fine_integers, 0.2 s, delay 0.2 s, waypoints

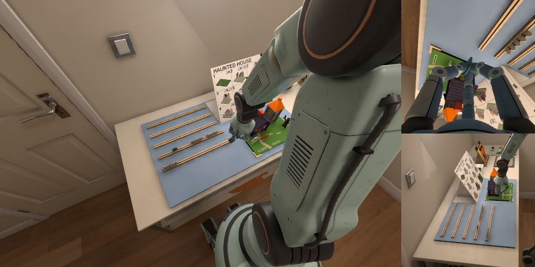R 312 -158 132, 9 -16 -98, 100 -1 10, 1, tips 0 -9 147, 6 5 146, -6 5 146. Base. Camera 37 178 709, 51 -26 -82, -45 -89 0
31221,-15813,13242,21061,20758,-730,81,0,-928,14689,646,502,14558,-611,476,14591,0,0,0

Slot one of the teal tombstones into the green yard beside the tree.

28517,-25224,13152,21032,20718,-817,0,0,69,14120,46,-298,14058,89,-424,14091,12,-28,-4
